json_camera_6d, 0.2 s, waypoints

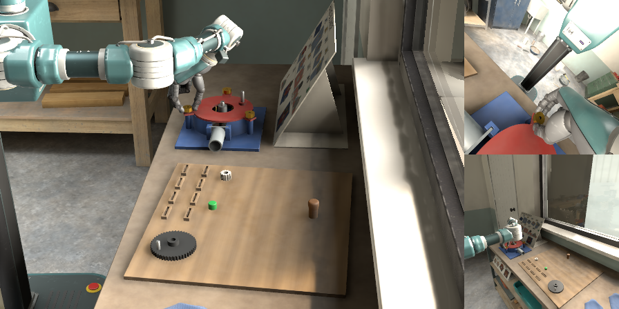R -118 -128 1997, 1 88 48, -99 6 -9, 19, tips 15 30 124, 24 64 125, 6 64 125, -10 41 65, -21 39 59. Base. Camera 906, -3 -88 -47
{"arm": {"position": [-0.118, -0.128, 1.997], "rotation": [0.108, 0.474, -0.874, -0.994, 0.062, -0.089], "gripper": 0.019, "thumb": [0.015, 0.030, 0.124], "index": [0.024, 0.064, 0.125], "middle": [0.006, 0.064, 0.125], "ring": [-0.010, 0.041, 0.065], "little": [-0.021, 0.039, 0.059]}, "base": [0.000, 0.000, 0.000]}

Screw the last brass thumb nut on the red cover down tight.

{"arm": {"position": [-0.118, -0.128, 1.997], "rotation": [-0.221, 0.474, -0.852, -0.975, -0.089, 0.204], "gripper": 0.003, "thumb": [0.017, 0.042, 0.121], "index": [0.023, 0.056, 0.123], "middle": [0.006, 0.055, 0.122], "ring": [-0.010, 0.041, 0.062], "little": [-0.020, 0.039, 0.056]}, "base": [0.000, 0.000, 0.000]}
